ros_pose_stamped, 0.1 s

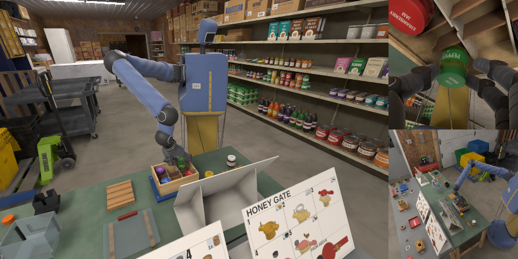R 721 -143 896, -50 18 -85, -16 -98 -11, 42, tips 0 -30 176, 15 39 178, -15 29 179. Base. Camera 1524 -39 1485, -90 -3 -44, -2 100 -2
pose: {position: {x: 0.7209, y: -0.1430, z: 0.8960}, orientation: {x: -0.958, y: 0.065, z: 0.267, w: 0.075}}
gripper: {position: 0.0417}
thumb: {thumb_x: 0.0000, thumb_y: -0.0304, thumb_z: 0.1762}
index: {index_x: 0.0152, index_y: 0.0385, index_z: 0.1781}
middle: {middle_x: -0.0152, middle_y: 0.0291, middle_z: 0.1788}
base: {forward: 0.0000, left: 0.0000, turn_left: 0.000}

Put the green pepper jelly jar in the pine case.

pose: {position: {x: 0.7209, y: -0.1433, z: 0.8932}, orientation: {x: -0.958, y: 0.063, z: 0.269, w: 0.073}}
gripper: {position: 0.0272}
thumb: {thumb_x: 0.0000, thumb_y: -0.0203, thumb_z: 0.1735}
index: {index_x: 0.0152, index_y: 0.0387, index_z: 0.1781}
middle: {middle_x: -0.0152, middle_y: 0.0135, middle_z: 0.1740}
